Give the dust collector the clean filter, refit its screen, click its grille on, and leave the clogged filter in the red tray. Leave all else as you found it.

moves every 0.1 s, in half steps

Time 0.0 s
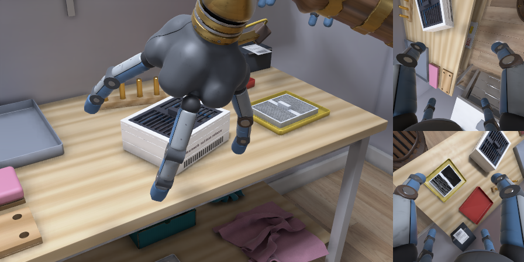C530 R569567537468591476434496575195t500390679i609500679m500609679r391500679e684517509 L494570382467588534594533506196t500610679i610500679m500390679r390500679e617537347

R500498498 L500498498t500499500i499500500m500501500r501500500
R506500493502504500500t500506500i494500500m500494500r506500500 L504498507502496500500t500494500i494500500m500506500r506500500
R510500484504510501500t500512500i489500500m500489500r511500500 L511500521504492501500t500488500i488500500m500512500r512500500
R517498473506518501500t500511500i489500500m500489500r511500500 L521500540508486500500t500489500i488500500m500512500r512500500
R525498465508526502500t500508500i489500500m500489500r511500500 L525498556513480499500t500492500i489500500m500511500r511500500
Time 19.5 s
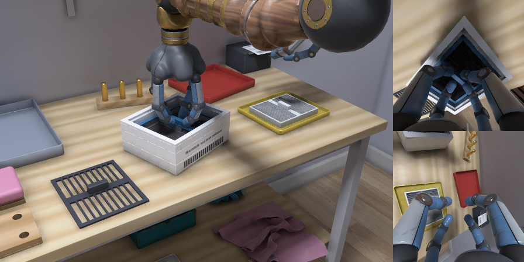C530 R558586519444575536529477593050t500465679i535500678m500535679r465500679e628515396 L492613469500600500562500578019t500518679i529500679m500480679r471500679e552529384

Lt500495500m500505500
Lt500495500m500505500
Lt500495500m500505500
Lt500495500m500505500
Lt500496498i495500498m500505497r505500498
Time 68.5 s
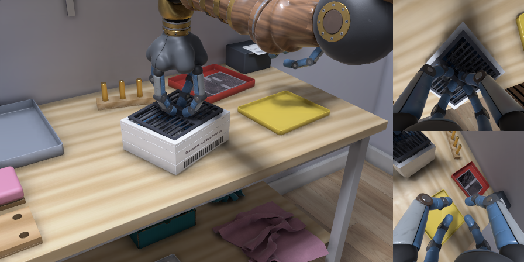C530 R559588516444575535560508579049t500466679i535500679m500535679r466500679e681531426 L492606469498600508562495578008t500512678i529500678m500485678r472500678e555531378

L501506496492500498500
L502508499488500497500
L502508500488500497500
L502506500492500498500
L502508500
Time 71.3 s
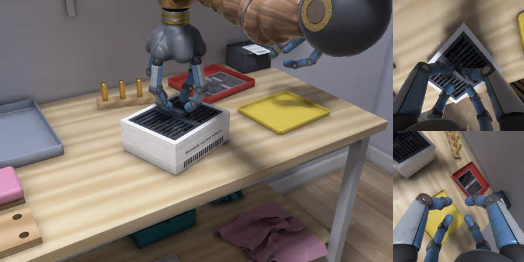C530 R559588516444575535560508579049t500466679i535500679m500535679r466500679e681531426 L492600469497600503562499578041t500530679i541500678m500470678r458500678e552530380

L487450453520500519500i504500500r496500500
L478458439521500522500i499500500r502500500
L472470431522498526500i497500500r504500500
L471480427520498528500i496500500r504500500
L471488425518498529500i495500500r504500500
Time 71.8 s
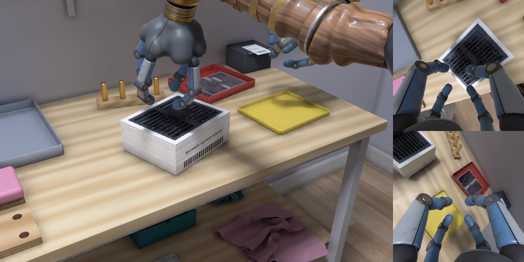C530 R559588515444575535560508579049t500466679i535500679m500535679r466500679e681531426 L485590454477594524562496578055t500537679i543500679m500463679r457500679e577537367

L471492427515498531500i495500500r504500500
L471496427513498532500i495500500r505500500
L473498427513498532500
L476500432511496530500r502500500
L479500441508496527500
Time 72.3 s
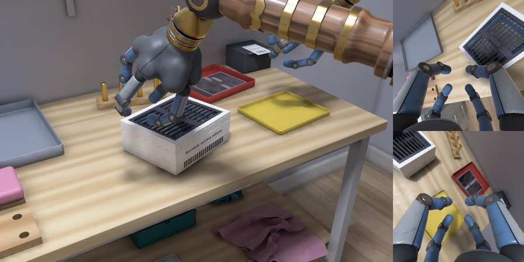C530 R559588515444575535560508579049t500466679i535500679m500535679r466500679e681531426 L476588435452581535561502579055t500537679i537500679m500463679r463500679e601536361

L482502454504496524500
L488502466502498517500
L494500482501498511500
hold
L502500499
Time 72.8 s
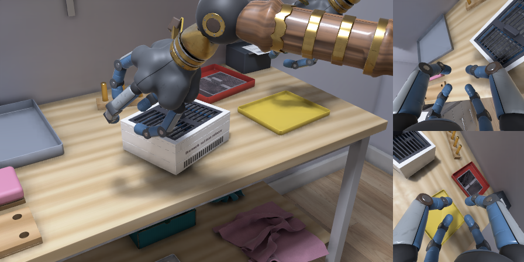C530 R559588515444575535560508579049t500466679i535500679m500535679r466500679e680531426 L473588428441573536559508580055t500537679i537500679m500463679r463500679e608534359

hold
hold
hold
hold
hold
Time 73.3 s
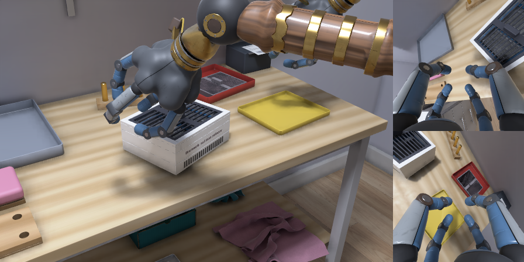C530 R559588515444575535560508579049t500466679i535500679m500535679r466500679e680531426 L473588428441573535559508580055t500537679i537500679m500463679r463500679e609534359

hold
hold
hold
hold
hold
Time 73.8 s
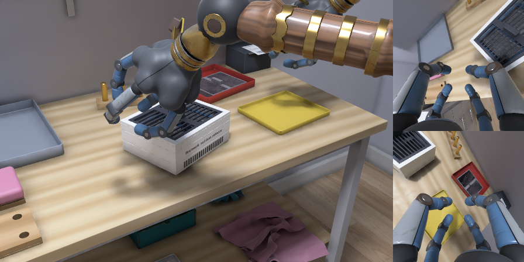C530 R559588515444575535560508579049t500466679i535500679m500535679r466500679e680531426 L473588428441573535559508580055t500537679i537500679m500463679r463500679e609534359

done
